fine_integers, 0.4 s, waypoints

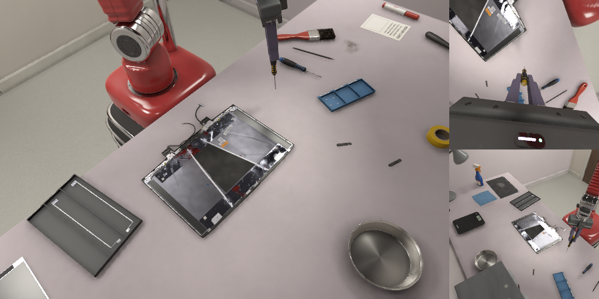R 393 179 166, 17 5 -98, -72 69 -8, 18. Camera 797 -412 720, -43 39 -82, 74 67 -6
39336,17916,16600,-11720,27242,-254,1796

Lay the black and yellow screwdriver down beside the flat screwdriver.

39782,21152,15649,-4874,28017,-604,1673
